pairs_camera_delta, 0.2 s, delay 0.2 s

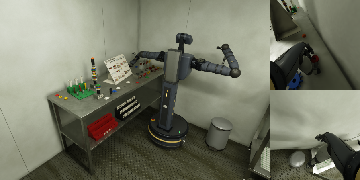R 1008 -284 1750, -2 89 46, 92 -16 35, 96, tips 15 -12 123, 21 106 124, 4 106 125, -13 107 122, -28 104 102. L -77 -373 2490, -35 68 64, 61 -35 71, 21, tips 16 -22 106, 17 -72 106, 6 -43 74, -10 -40 65, -21 -39 59. Base. Camera 1613, 2 -89 -46

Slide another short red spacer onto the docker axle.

R: position x=+0 y=+0 z=+0 thumb thumb_x=+0 thumb_y=+0 thumb_z=+0 | L: position x=+0 y=+8 z=+3 rotation rx=+0.0 ry=+0.1 rz=+0.0 grip=+4 thumb thumb_x=+1 thumb_y=+3 thumb_z=+0 index index_x=-1 index_y=-3 index_z=+1 middle middle_x=+0 middle_y=+0 middle_z=+0 ring ring_x=+0 ring_y=+0 ring_z=+0 little little_x=+0 little_y=+0 little_z=+1 | base forward=+0 left=+0 turn_left=+0.0
